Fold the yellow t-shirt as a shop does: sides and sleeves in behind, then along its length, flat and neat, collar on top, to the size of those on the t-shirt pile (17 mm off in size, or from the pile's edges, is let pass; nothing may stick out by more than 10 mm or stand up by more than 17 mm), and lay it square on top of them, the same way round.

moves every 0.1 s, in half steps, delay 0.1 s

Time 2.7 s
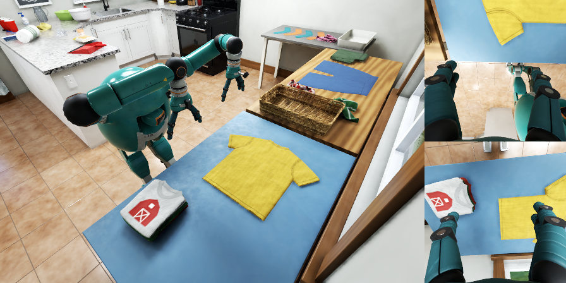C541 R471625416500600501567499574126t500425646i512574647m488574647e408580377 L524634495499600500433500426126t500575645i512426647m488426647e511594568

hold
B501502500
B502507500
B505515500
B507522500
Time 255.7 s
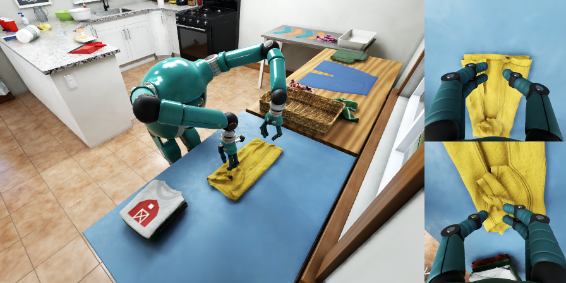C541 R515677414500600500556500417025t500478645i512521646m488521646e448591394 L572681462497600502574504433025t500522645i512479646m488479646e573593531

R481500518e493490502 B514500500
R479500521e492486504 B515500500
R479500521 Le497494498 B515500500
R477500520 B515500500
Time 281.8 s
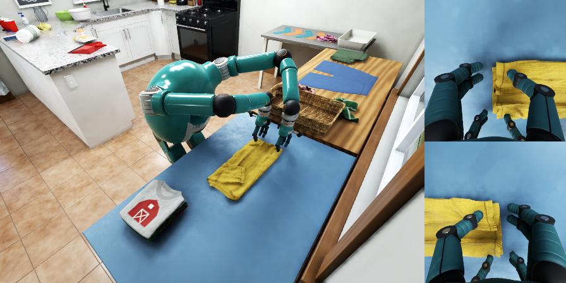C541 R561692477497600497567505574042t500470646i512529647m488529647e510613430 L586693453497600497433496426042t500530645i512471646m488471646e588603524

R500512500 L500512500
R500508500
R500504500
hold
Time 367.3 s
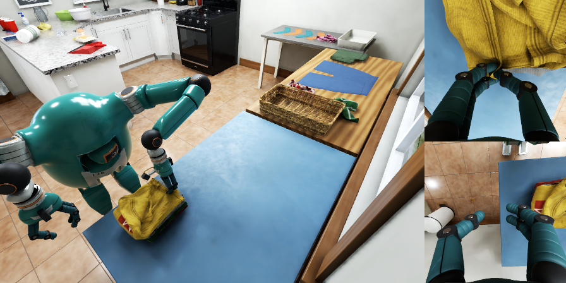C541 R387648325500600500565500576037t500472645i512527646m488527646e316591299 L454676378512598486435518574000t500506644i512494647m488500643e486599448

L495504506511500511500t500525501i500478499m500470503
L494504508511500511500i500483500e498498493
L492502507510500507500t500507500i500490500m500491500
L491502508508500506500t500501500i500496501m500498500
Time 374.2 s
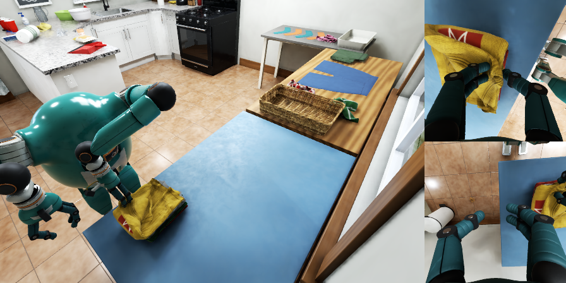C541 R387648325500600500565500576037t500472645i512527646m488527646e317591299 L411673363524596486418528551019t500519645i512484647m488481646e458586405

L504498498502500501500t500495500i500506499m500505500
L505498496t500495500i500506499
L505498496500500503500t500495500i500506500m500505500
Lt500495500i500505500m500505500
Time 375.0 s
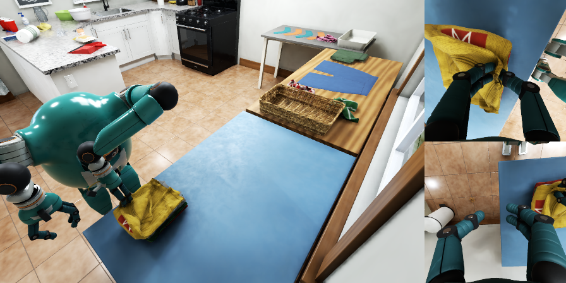C541 R387648325500600500565500576037t500472645i512527646m488527646e316591299 L413673362522597486418526551002t500510647i512493648m488490647e460586406

Lt500498499m500507499
Lt500498498i500505497m500508498
Lt500495498i500506497m500507498
Lt500485493i500513494m500510495
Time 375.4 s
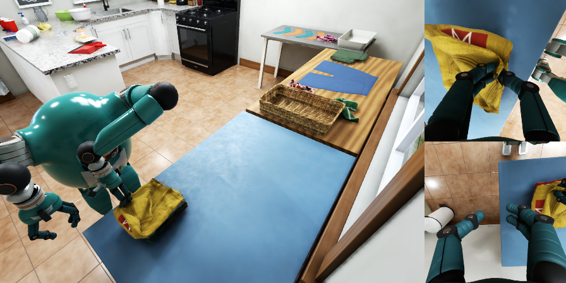C541 R387648325500600500565500576037t500472645i512527646m488527646e316591299 L413673362522597486418526551000t500510647i512494648m488493648e460586406

Lt500475488i500519491m500516492
L500496500502498501500t500470483i500525487m500521488
L503490500
L504484501503498502500
L506482502502498504500
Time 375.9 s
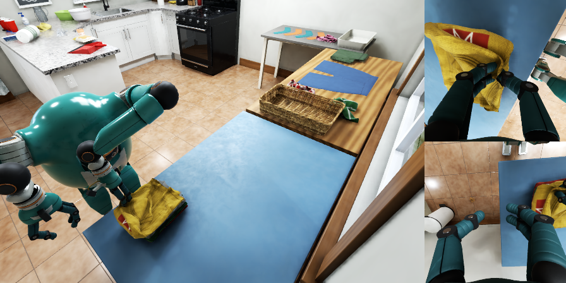C541 R387648325500600500565500576037t500472645i512527646m488527646e316591299 L413671362522597487417525550000t500508647i512495648m488494647e460586406

L509480502502498504500
L512478501502496504500
L512478501502494504500
L512480501502492504500
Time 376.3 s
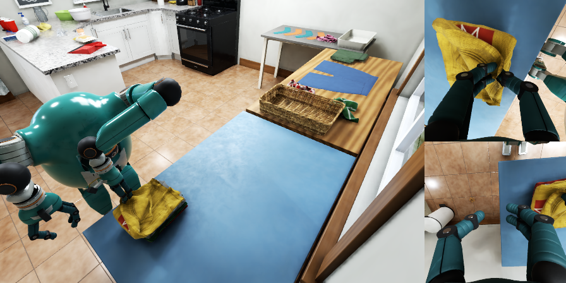C541 R387648325500600500565500576037t500472645i512527646m488527646e316591299 L415667363519598489415522548000t500508647i512496648m488494647e462585410

L512480501502492504500
L512480501503494502500
L510482503503494502500
L510486503
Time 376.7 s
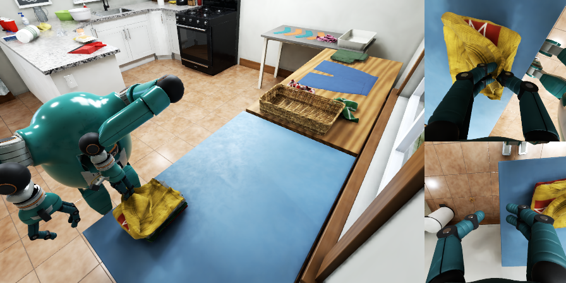C541 R387648325500600500565500576037t500472645i512527646m488527646e316591299 L417663363517598492412519544000t500508647i512496648m488494647e464583413

L509490502500496503500
hold
hold
hold
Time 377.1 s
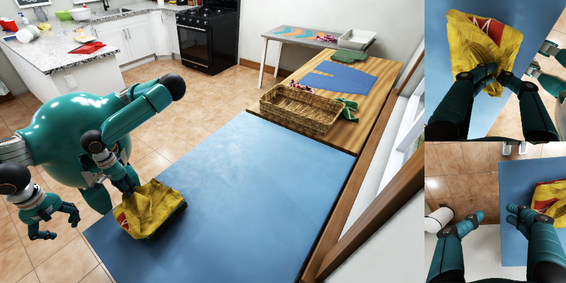C541 R387648325500600500565500576037t500472645i512527646m488527646e316591299 L418661363515599492411517542000t500508647i512496648m488494647e466583415

hold
L506494499502496501500
L513486500503492502500
L516482499502488504500
L517482498501486506500
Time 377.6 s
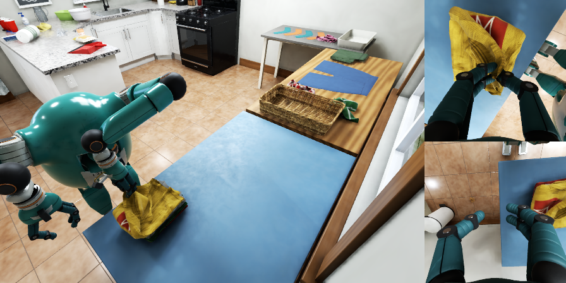C541 R387648325500600500565500576037t500472645i512527646m488527646e316591299 L420659363514599494409515539000t500508647i512496648m488494647e466583416

L518482499501486506500
L520484500502486504500
L520486500502486504500
L521488499502484507500e508496516
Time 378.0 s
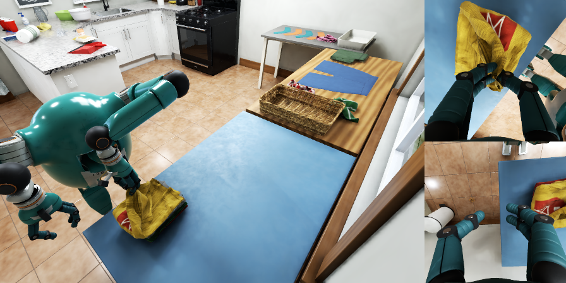C541 R387648325500600500565500576037t500472645i512527646m488527646e316591299 L425655363511599497405511528000t500508647i512496648m488494647e469582420

L521490499502484507500
L521492499501484506500
L523494500501482506500
L524494501501482508500
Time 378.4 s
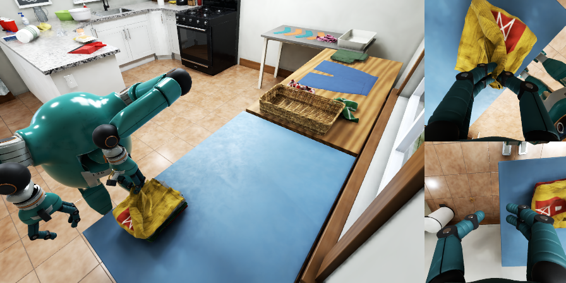C541 R387648325500600500565500576037t500472645i512527646m488527646e316591299 L428653363507600499402507518000t500508647i512496648m488494647e470582422

L524494501501482508500
R500500503 L523496500500482507500
R507500513500498500500 L523498500501480506500
R515500527 L524500501501480506500
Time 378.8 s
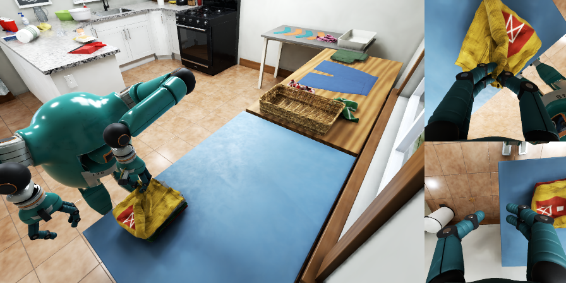C541 R387648325500600500565500576037t500472645i512527646m488527646e317591299 L433652363501600499400501504000t500508647i512496648m488494647e473583426

R519500535500496500500e532484502 L526502502500480507500
R521500539 L526504502500482507500
R523502543500496500500 L526504499500482507500
R524502544500496500500 L526506499500482507500
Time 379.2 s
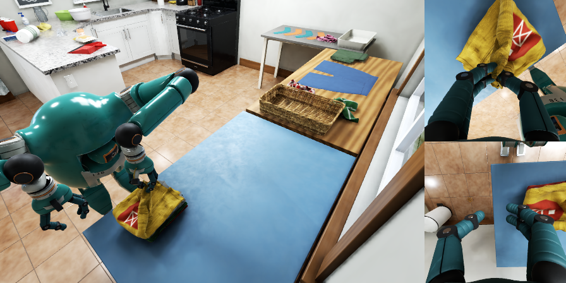C541 R391648333500600500563500577037t500472645i512527646m488527646e323588299 L439653363496600499401496490000t500508646i512496648m488494647e476585430

R526502545500496500500 L526508499500480507500
R526502548500496500500 L526508502498480506500
R529502550500496500500 L523508503498482506500
R529502550501496498500 L523508503501484506500e506502515
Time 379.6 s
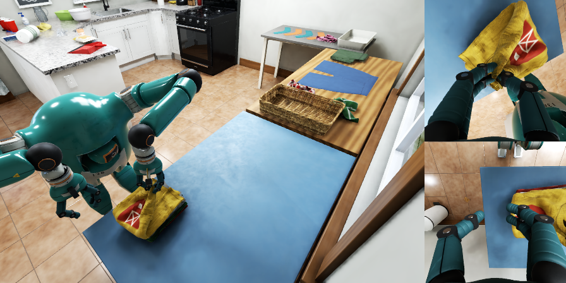C541 R397649343500600499561501579037t500472645i512527646m488527646e334586299 L444654363491600498403491476000t500508646i512496648m488494647e478587434

R532504550501496498500e556484515 L524510501501484506500
R532504550500496500500 L523510500501484506500
R531504552498496499500 L522514501501484506500
R531508552 L522514501501486506500
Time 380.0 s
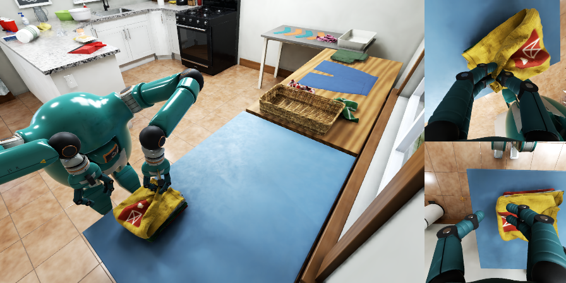C541 R403650354500600499559501581037t500472645i512527646m488527646e347583303 L449656363487599497407487464000t500508646i512496648m488494647e480589436

R532510550500500497500 L520514500501486506500
R532512547498500496500 L519516502501486506500
R530512546498500496500e551490529 L519516502502488504500
R530514546498500496500 L516514502502490504500
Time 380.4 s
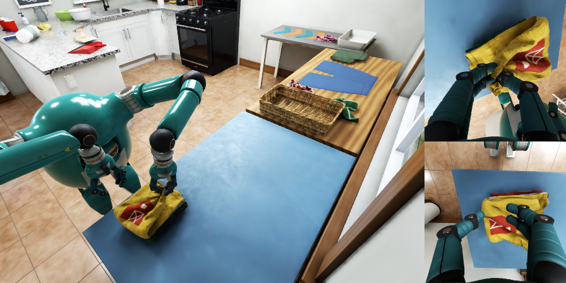C541 R410652365502600498558501581037t500472645i512527646m488527646e360582308 L453660363484599496412484455000t500508646i512496648m488494647e482591438

R528516542
R527516541500500497500 L503502500
R526516538500500497500
R523516535498500496500
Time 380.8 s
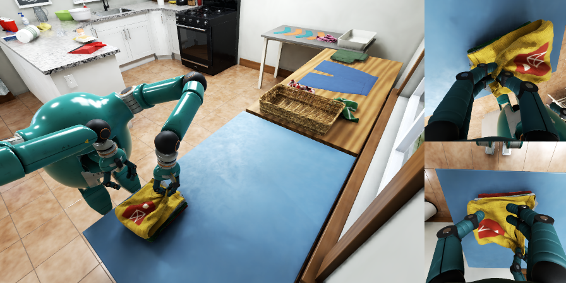C541 R416655374504600497558500581037t500472645i512527646m488527646e371581314 L455661364482598496414483452000t500508646i512496648m488494647e482593439

R522516530
R519512527e527498523
R512508517
hold
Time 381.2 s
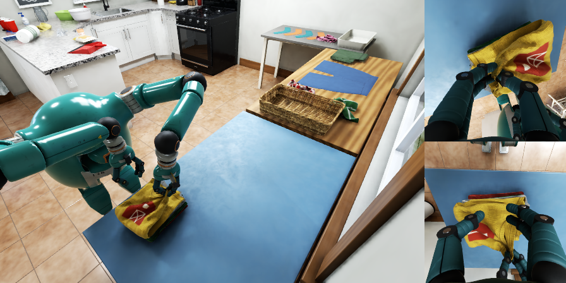C541 R421658380505600496558500581037t500472645i512527646m488527646e379582320 L455661363482598496414483452000t500508646i512496648m488494647e482593439

hold
hold
hold
hold
R509504504497500500500 L500502500499498502500
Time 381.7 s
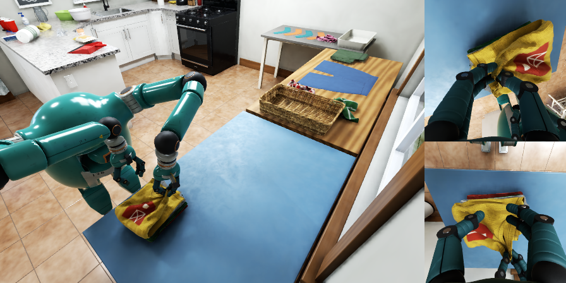C541 R421658381505600496558500581037t500472645i512527646m488527646e379582321 L455661364482598496414483452000t500508646i512496648m488494647e482593439

R518510509 L502504501
R526514512496500502500 L502506501499496502500
R526518512495500504500 L503506500499496502500
R524520511495500504500 L503506500499496502500
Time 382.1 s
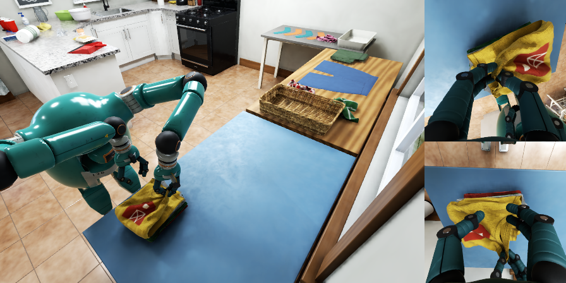C541 R424660382505600494558502581037t500472645i512527646m488527646e383583324 L455662364482598495415482451000t500508646i512496648m488494647e483593440

R524522511495500504500 L503508502498496503500
R523526510 L503508502499496504500
R520528507496500502500 L504508501499496504500
R515528504495500504500 L503508500499496502500
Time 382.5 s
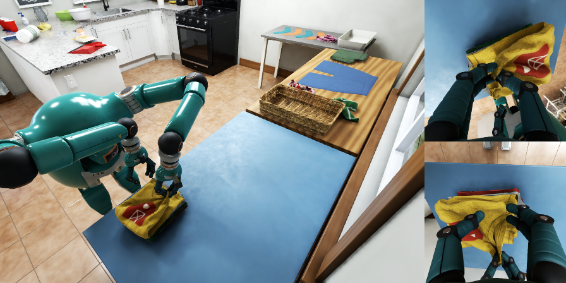C541 R429665385502600491558506581037t500472645i512527646m488527646e389586329 L456663364480598494417479449000t500508646i512496648m488494647e483594441

R510528503496500505500 L502508501499496502500
R509530502498500503500e516516512 L502508501498496503500
R508530499498500503500e513510513 L502506501
R506528499 L502506501499498502500
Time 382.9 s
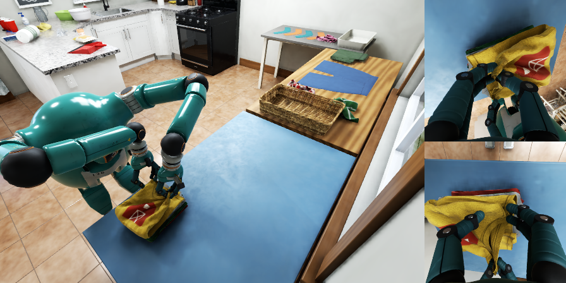C541 R432671385499599488558510581037t500472645i512527646m488527646e394590332 L456665364478597492419477446000t500508646i512496648m488494647e484596442

R504524501499500502500 L503504500499496502500
R503516502 L502506501499496502500
R504504505 L503504502499496502500
R502500507502500501500 L505506506498496503500
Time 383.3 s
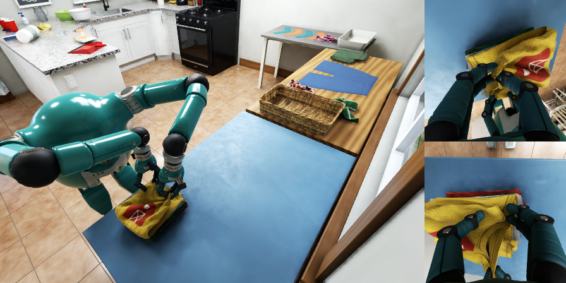C541 R433676385497599487558512581037t500472645i512526646m488527646e396592334 L456666364477597490420476445000t500508646i512496648m488494647e484596443

R501500508 L505508506498496503500
R503500510 L506508505498496503500
R504500511 L506508505498496503500
R504500511 L505508506498494503500
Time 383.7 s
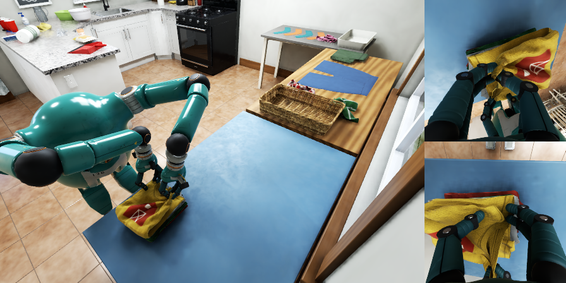C541 R433676387497599487558512581037t500472645i512526646m488527646e397593335 L458668365475596488422473443000t500508646i512496648m488494647e485598445

R504500511i500501501 L505508506498494503500
R504500511 L506508505498494503500
R504500511 L506508505498494503500
R504500511 L505508506496496505500
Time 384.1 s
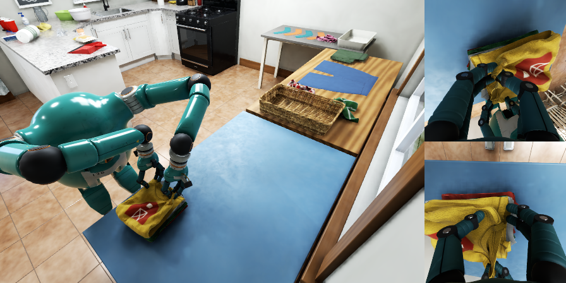C541 R434676389497599487558512581037t500472645i512527647m488527646e398593337 L459669366474595485426470440000t500508646i512496648m488494647e486599448

R504500511502500501500 L504508505495496504500
R503500510i500499499 L505508504495496504500
R503500510 L505508504496496502500
R503500510 L504508505498496503500
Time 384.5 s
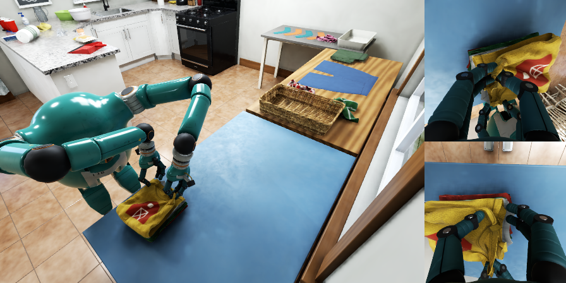C541 R435676392496599488558512581037t500472645i512527647m488527646e399594339 L460671367472594481428466439000t500508646i512496648m488494647e487600452

R504500508 L502506504498496503500
R504500508 L503506502496496502500
R502500507 L503506502
L502504501499498502500
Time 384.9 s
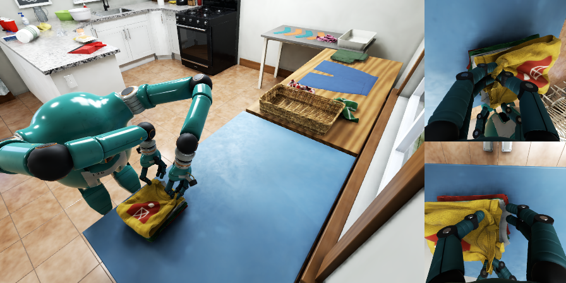C541 R436676393496599488558512581037t500472645i512526646m488527646e400594340 L460672368470593478431463438000t500508646i512496648m488494647e487602454

hold
R500500500
hold
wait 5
R500488500
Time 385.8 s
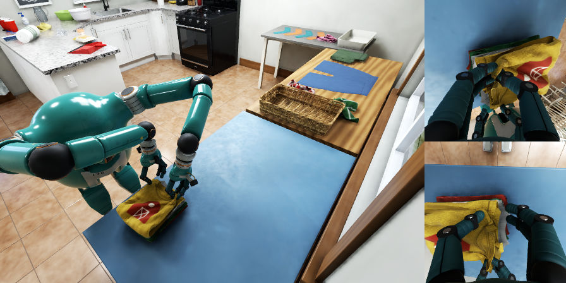C541 R436676394496599488558512581037t500472645i512526646m488527646e400594340 L461673368470593477432463437000t500508646i512496648m488494647e488602455

R500476497 L502500501
R491472478503500500500
R483474457505500496500e465478453 L502502501
R478484440506500495500 L501502498499498502500
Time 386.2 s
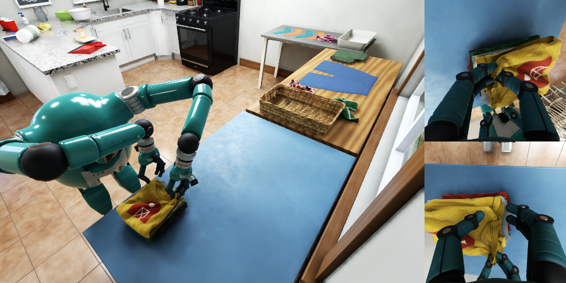C541 R434671391497599489558511581037t500472645i512526646m488527646e398592338 L461673368470593477432463437000t500508646i512496648m488494647e488602455

R476494436506500495500 L501502498
R480512447508500496500
R487522465 L502502501
R493528482
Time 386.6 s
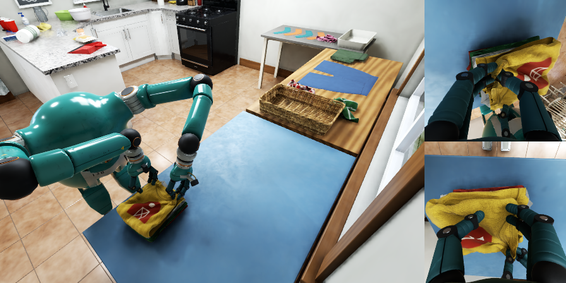C541 R430671379501600495558504581037t500472645i512526646m488527646e389591325 L461673368470592477432462437000t500508646i512496648m488494647e488602455

R496526495500500500500 L502502501499500502500
R499516502
L502500501500498500500
hold
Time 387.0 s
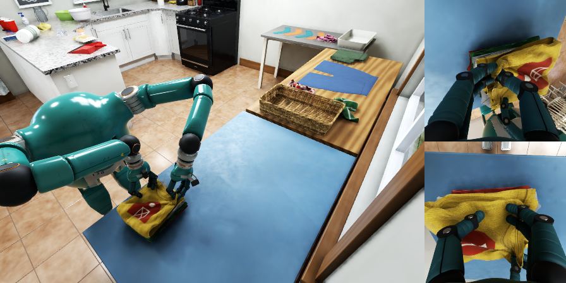C541 R430676378501600495558504581037t500472645i512526646m488527646e388594322 L461674368469592476433461437000t500508646i512496648m488494647e488603455

hold
Ri500501501
hold
Rt500500501
hold
R500502503
R502502504 L501502498
R502500507 L503502500499500502500
R503500510i500502500
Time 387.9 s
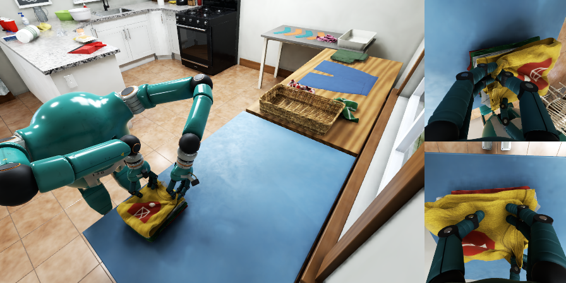C541 R430676378501600495558504581037t500472646i512526647m488527646e388594323 L461674368469592476433461437000t500508646i512496648m488494647e488603456

R501502511502500501500
R501502511t500501499 L502502501500498500500
R501500511
R501500511 L502502501
